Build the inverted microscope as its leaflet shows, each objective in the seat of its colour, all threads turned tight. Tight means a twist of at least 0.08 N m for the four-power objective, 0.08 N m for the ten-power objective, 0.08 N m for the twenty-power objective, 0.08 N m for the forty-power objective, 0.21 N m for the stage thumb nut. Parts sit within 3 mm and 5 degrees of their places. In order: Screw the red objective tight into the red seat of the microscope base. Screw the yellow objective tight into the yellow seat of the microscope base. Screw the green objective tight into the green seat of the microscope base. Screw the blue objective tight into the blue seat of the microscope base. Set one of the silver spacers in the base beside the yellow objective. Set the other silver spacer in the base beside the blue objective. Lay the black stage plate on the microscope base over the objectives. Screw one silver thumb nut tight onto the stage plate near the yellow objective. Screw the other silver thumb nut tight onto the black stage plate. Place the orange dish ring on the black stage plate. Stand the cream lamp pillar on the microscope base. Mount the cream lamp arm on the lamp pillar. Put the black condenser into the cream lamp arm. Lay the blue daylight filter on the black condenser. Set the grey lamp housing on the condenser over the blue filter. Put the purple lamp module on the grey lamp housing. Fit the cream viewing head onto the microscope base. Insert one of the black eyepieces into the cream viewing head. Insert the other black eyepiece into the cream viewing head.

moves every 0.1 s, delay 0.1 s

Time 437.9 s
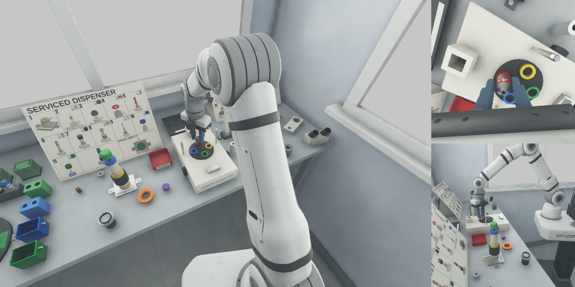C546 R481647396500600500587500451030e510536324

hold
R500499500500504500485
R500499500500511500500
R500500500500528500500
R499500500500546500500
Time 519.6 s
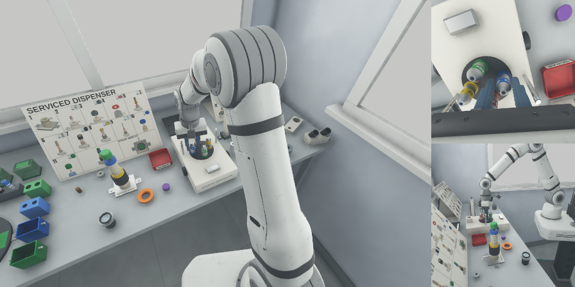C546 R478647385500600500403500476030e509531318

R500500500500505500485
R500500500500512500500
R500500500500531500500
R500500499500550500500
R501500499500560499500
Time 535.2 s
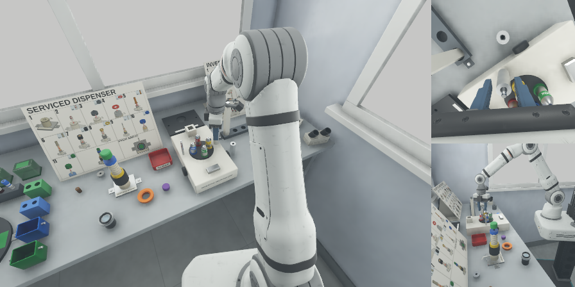C546 R501642400500600500493500400038e519533323

R505459499500496500500
R522481496500483500500
R538510494500470500500
R544535493499466500500
R538544494500470500500
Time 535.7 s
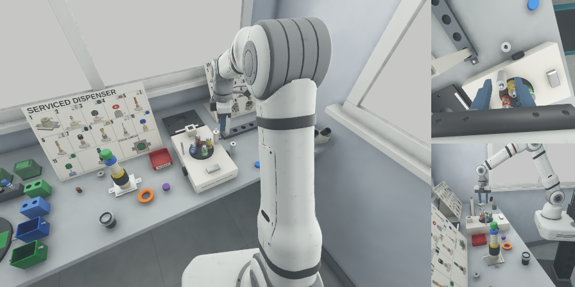C546 R509631399500600500516500401038e524529318

R523543496500481500500
R511536498500491500500
R503521499
hold
hold
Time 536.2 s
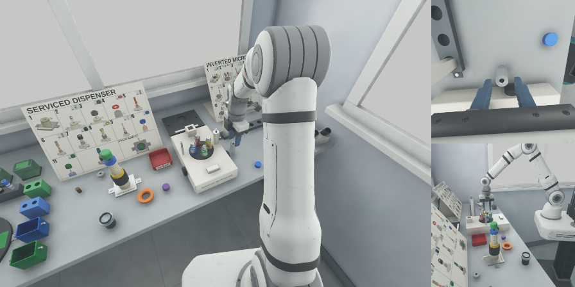C547 R520650396500600500544500410038e527533324

hold
R498509502
R498518502
R498523501
R500520500
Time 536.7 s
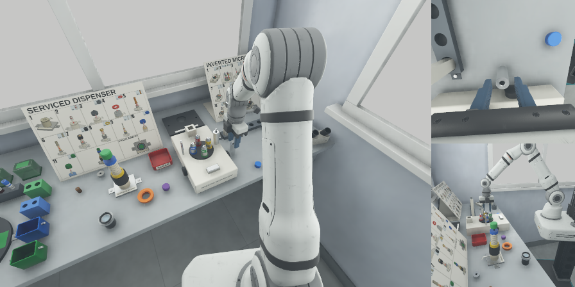C546 R519654397500600500544500410038e527534327

R500512500
hold
R500500500
hold
R500500500500500500462
hold
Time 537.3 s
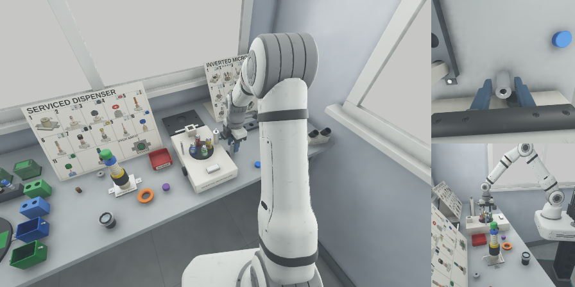C546 R519659397500600500544500410038e526537330

hold
hold
hold
hold
R500497499
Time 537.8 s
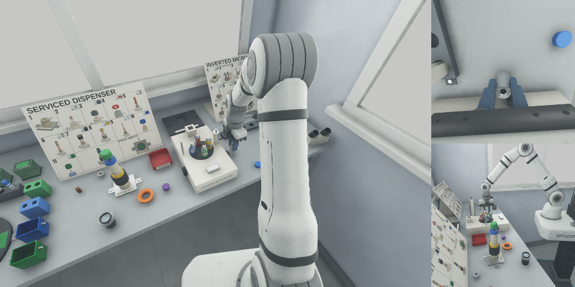C546 R519659397500600500544500410023e526537330

R500484499
R499468497
R495451492501501499500
R488443486500502498500
R476443482
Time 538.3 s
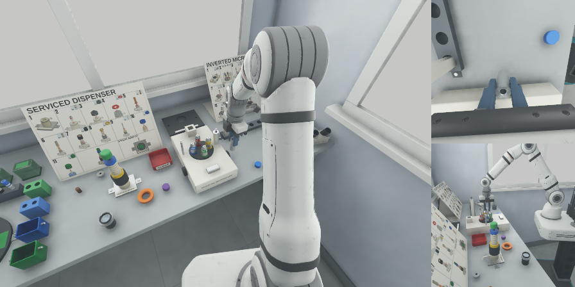C547 R518648396500600501544500410022e526531322

R465450481
R455459483
R448465486
R442470490
R440474492500499501500
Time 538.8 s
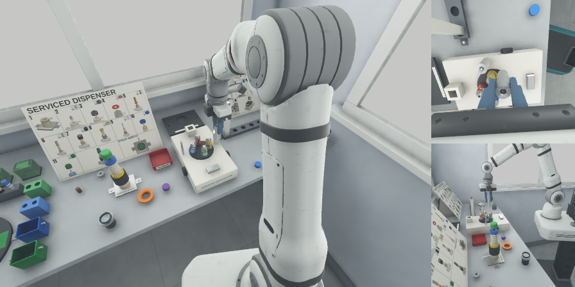C546 R500623387502600500543499410022e521524307

R439478492
R441483492500499502500
R455499495
R472515497
R488516499
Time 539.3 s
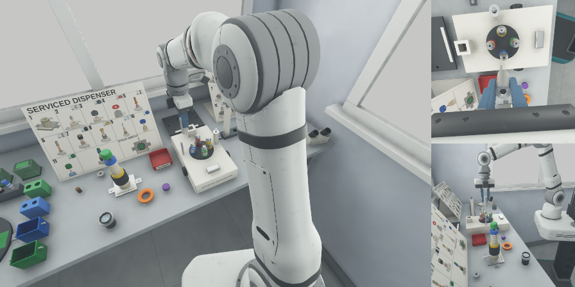C546 R470614384501600500544500410022e512525306

hold
hold
hold
hold
hold
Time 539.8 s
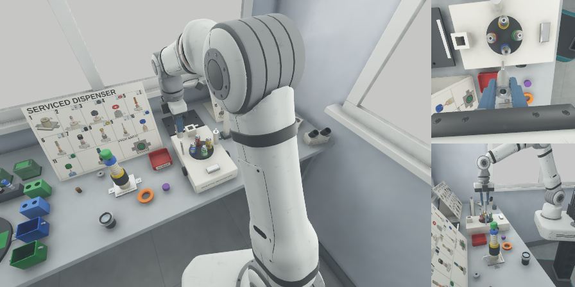C546 R467618383500600500544500410022e510526307

R500508500
R500515500500499500500
R500516500
R500510500
R500507500
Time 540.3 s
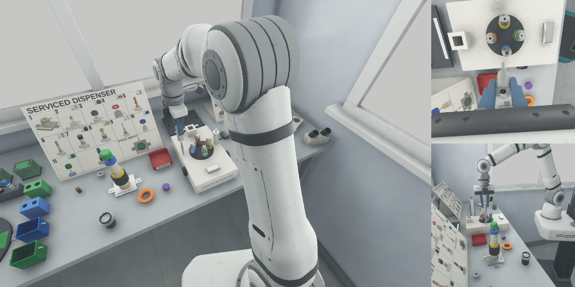C546 R467623383500600500545500411022e509527309

R500506500
hold
hold
hold
hold
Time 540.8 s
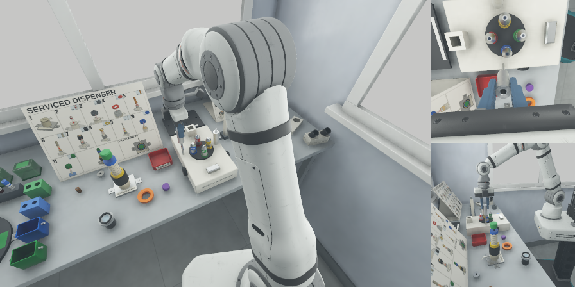C546 R467625383500600500545500410022e509527310

R500510500
R500520500
R500527500
R500528500
R500528500
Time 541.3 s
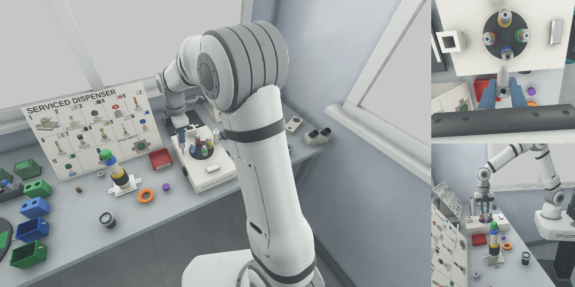C546 R467634383500600500545500410022e507529312

R500527500
R500521500
R500513500
R500506500
hold
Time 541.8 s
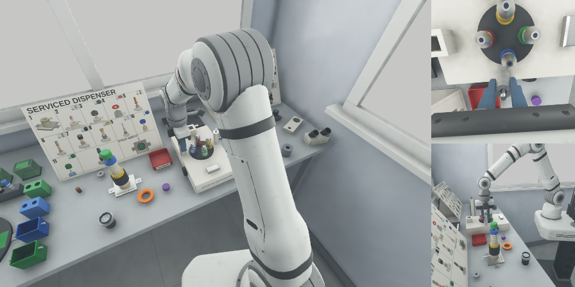C546 R467644383500600500545500410022e505532317

hold
R500501500500500500540
R500500500500500500540
R500499500500500500540
R500496500500500500540
R500485500500500500540
R500473501500500500540
